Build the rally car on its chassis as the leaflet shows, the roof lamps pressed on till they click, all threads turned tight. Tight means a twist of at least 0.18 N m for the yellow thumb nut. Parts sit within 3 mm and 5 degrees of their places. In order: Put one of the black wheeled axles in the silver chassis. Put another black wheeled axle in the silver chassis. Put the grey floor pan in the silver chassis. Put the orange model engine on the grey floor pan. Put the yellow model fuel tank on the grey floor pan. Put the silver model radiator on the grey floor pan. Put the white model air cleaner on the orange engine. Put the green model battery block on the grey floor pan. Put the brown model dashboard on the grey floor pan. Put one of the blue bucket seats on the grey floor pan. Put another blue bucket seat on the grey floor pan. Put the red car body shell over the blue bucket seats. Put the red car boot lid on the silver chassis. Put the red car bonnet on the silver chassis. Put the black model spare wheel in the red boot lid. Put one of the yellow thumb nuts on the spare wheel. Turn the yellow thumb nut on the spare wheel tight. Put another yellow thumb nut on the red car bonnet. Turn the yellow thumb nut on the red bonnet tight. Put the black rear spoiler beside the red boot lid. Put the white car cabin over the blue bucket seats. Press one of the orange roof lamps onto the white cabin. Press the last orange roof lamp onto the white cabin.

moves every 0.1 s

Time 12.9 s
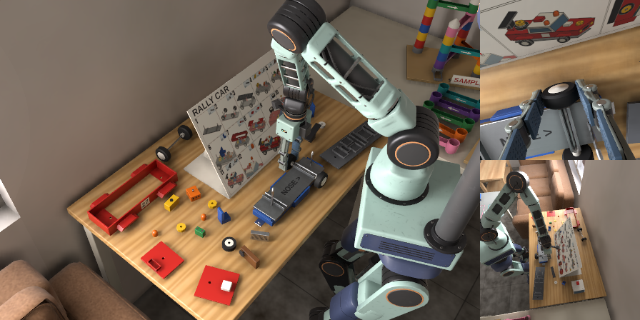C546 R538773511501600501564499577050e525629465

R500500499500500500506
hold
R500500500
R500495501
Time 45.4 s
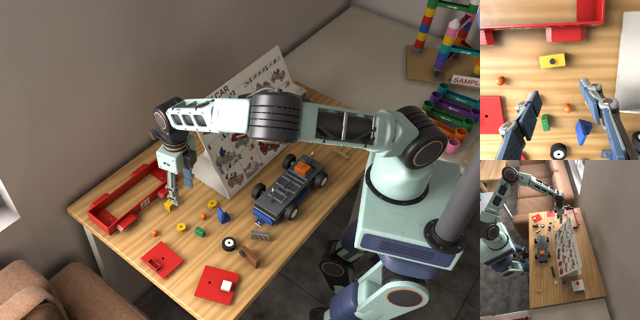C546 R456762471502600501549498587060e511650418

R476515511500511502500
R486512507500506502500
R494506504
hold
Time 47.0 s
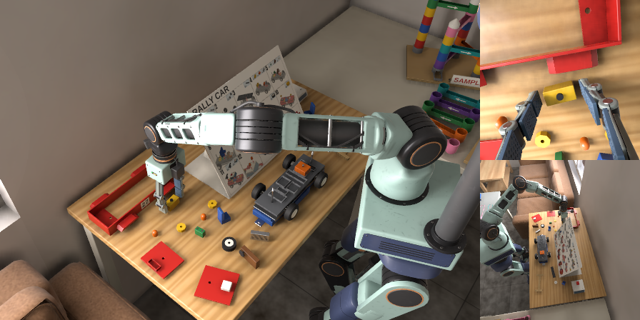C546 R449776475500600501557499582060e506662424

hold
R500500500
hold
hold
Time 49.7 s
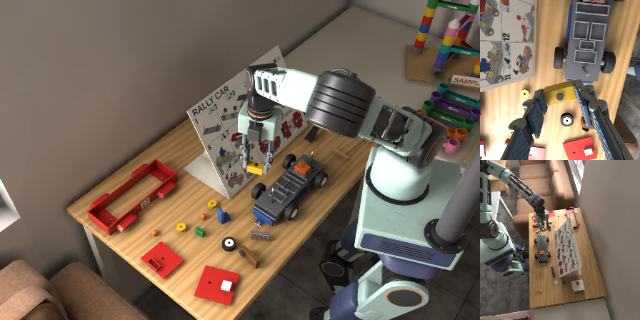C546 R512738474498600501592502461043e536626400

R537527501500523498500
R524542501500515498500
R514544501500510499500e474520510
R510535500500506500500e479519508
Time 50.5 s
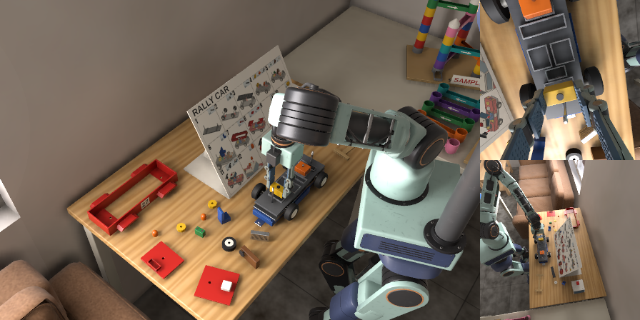C546 R526761474501600500577500436043e524637405

hold
hold
R499503499501501500500
R499507499
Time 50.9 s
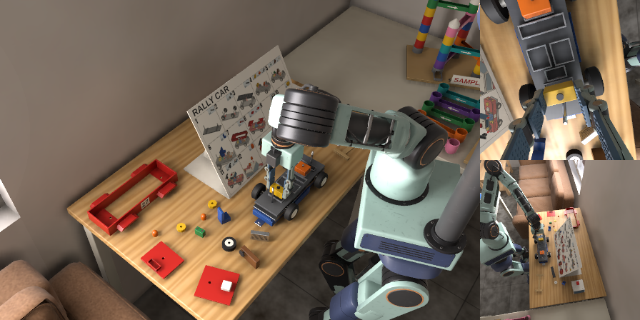C546 R526762473500600501576501435043e524637404

R500507500
R500506501
R500505500
R500505500
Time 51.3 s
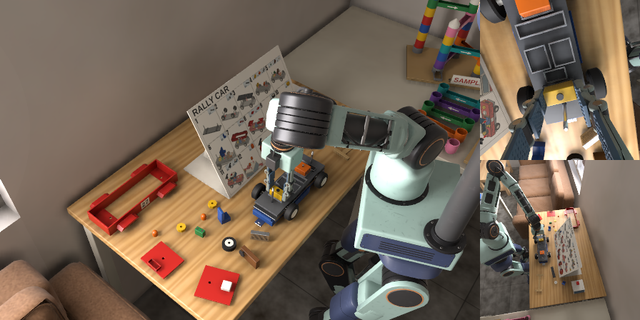C546 R526765474500600501576501435043e523639405

R500503500
hold
hold
R500501500500500500510
R500501500500500500509
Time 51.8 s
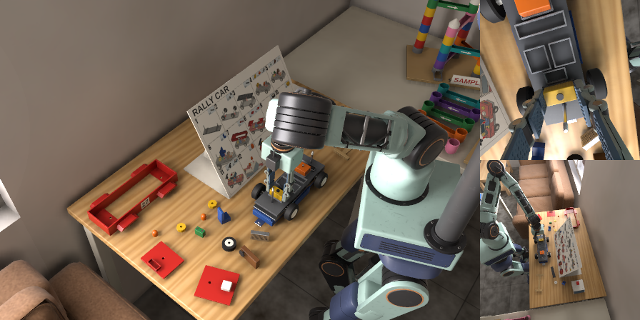C546 R526765474500600501576501435045e522639405

hold
hold
R500494500
R500485500
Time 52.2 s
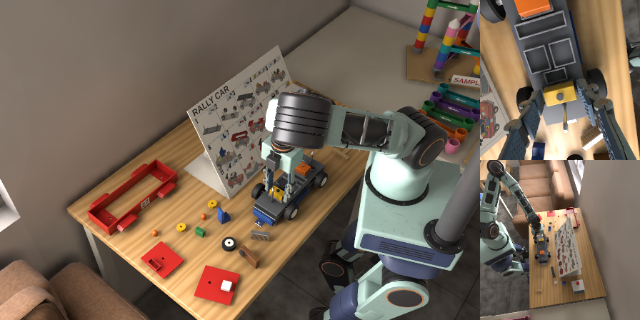C546 R526765474500600501576501435052e523639405

R496480491500495500507e517486487
R489481476500488500500e527486475
R482490461500481500514e531489469
R478503451500475500500e529496468
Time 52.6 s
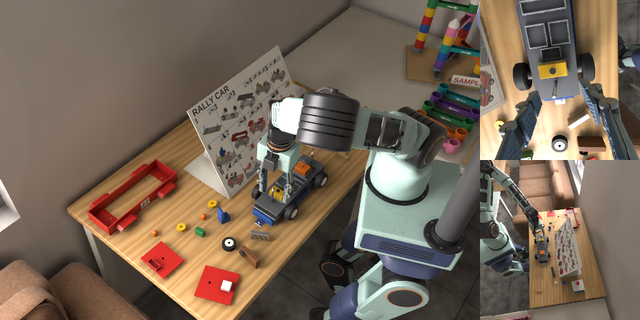C546 R521757464500600501586501449065e533633396

R479513452500475500500e521504473
R481518458499479500500e512508480
R487517470499486500500e505509488
R492515482499491500500e500508493
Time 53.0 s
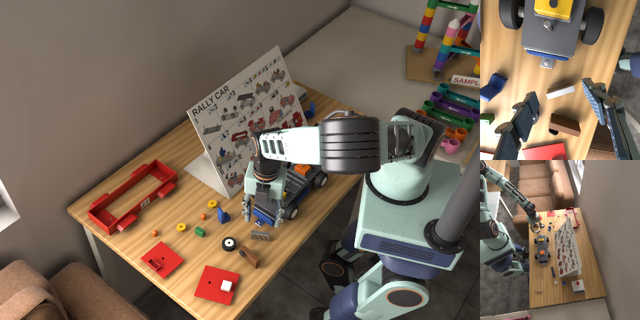C546 R513764447500600501598500478068e539636386

R496510491499495501500
hold
hold
hold
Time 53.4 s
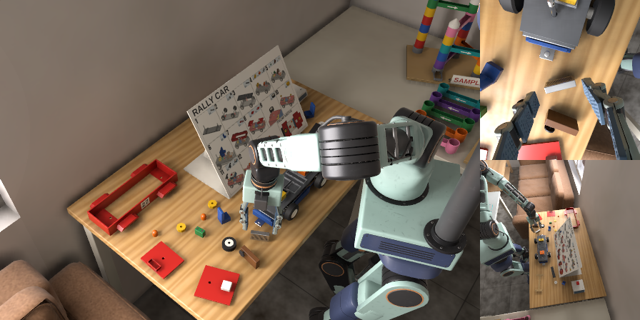C546 R512767444500600501598501483068e539637385

hold
R500506500
R500513501
R500517501
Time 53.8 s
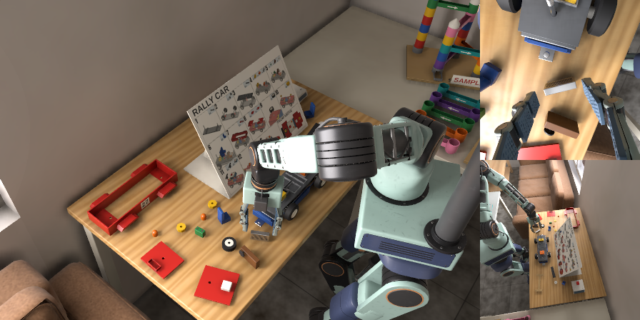C546 R512769445499600501598501482068e537639385

R500517500
R500513499
R500509500
R500504500
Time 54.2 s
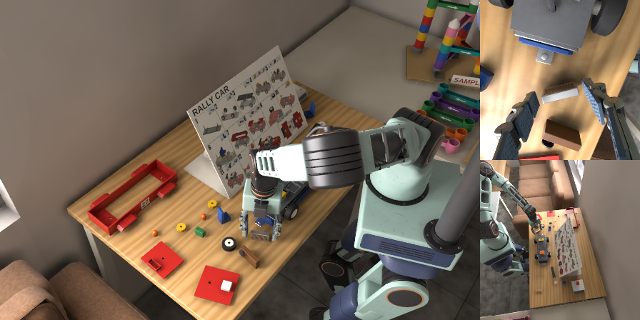C546 R512775445500600501598501482068e533643386

hold
hold
R500500500500500500478
hold
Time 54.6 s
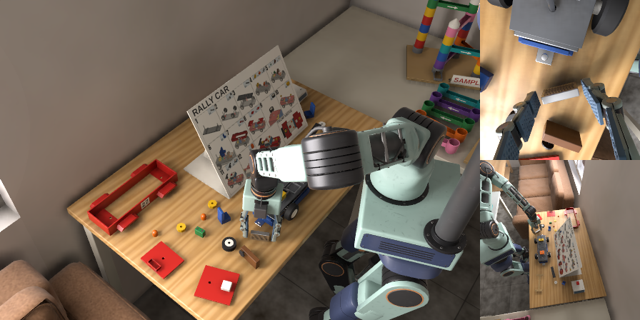C546 R512776445499600501598501482061e533643386

hold
hold
hold
hold
R500500500500500500493
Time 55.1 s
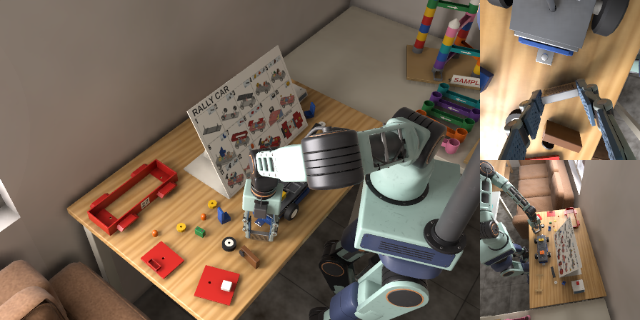C546 R512776445499600501598501482051e533643386

R500500500500500500504
hold
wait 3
R501490501e505495498
R502479503500501500500e511486499
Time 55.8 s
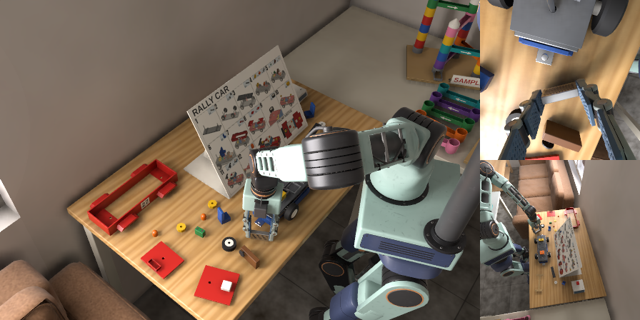C546 R512774445499600501598501482051e534642385

R507468511500503500500e514476506
R512460520500505499500e516471510
R517455527500507499500e516470513
R520453532500508499500e517470514
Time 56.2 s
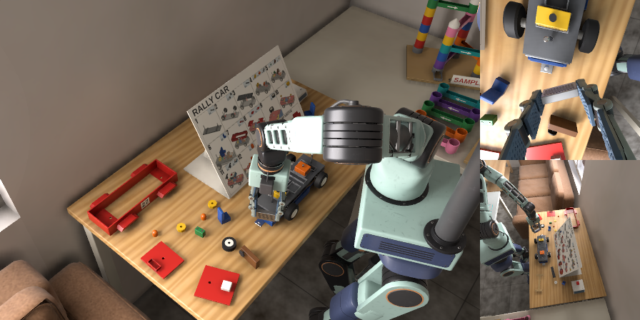C546 R517757452499600500597501475051e541630389

R523457536501509499500e513475516
R525465540501510499500e504482518
R529482546500511499500e486490527
R531499551500512499500e471497539
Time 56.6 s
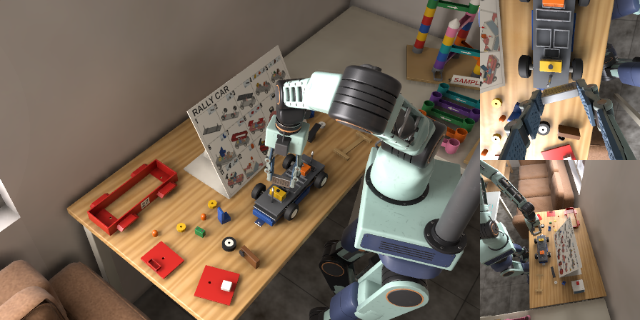C546 R528743469500600500592500462051e542621399

R532509553501513500500e465501549
R532513552501513500500
R533516551501513499500
R530519549501512499500e470514561
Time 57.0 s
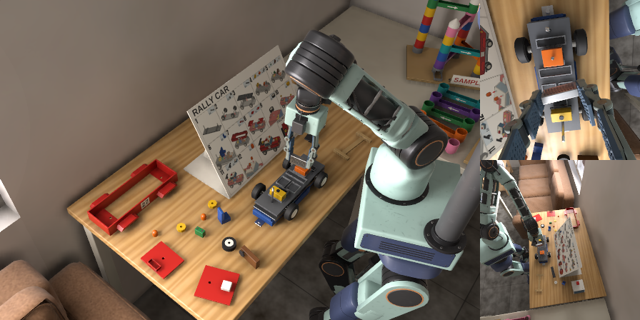C546 R543748491500600500583500444051e528622425

R524524539501510500500e474519555
R517527526501507500500
R509523513
R503516503501501500500
